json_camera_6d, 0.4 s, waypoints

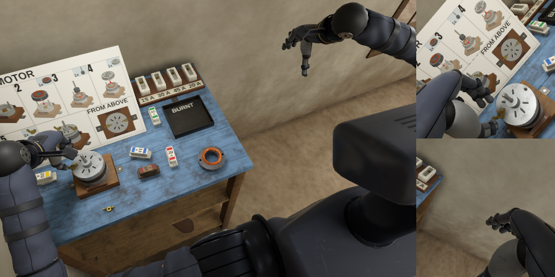R 259 -237 839, -3 53 84, -32 -81 50, 96, tips 15 -12 123, 21 106 124, 4 106 125, -13 107 122, -28 104 102. L -379 55 750, -3 54 84, 12 84 -53, 26, tips 15 -27 124, 24 -67 126, 6 -68 126, -10 -40 66, -21 -39 59. Base. Camera 844, 3 -54 -84
{"right": {"position": [0.259, -0.237, 0.839], "rotation": [-0.948, 0.251, -0.197, -0.318, -0.807, 0.498], "gripper": 0.096, "thumb": [0.015, -0.012, 0.123], "index": [0.021, 0.106, 0.124], "middle": [0.004, 0.106, 0.125], "ring": [-0.013, 0.107, 0.122], "little": [-0.028, 0.104, 0.102]}, "left": {"position": [-0.379, 0.055, 0.750], "rotation": [0.992, -0.086, 0.091, 0.121, 0.839, -0.531], "gripper": 0.026, "thumb": [0.015, -0.027, 0.124], "index": [0.024, -0.067, 0.126], "middle": [0.006, -0.068, 0.126], "ring": [-0.010, -0.040, 0.066], "little": [-0.021, -0.039, 0.059]}, "base": [0.000, 0.000, 0.000]}

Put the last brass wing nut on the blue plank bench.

{"right": {"position": [0.259, -0.237, 0.839], "rotation": [-0.948, 0.251, -0.198, -0.318, -0.806, 0.499], "gripper": 0.096, "thumb": [0.015, -0.012, 0.123], "index": [0.021, 0.106, 0.124], "middle": [0.004, 0.106, 0.125], "ring": [-0.013, 0.107, 0.122], "little": [-0.028, 0.104, 0.102]}, "left": {"position": [-0.386, 0.049, 0.755], "rotation": [0.992, -0.084, 0.093, 0.120, 0.844, -0.523], "gripper": 0.026, "thumb": [0.015, -0.027, 0.124], "index": [0.024, -0.067, 0.126], "middle": [0.006, -0.068, 0.126], "ring": [-0.010, -0.040, 0.066], "little": [-0.021, -0.040, 0.059]}, "base": [0.000, 0.000, 0.000]}
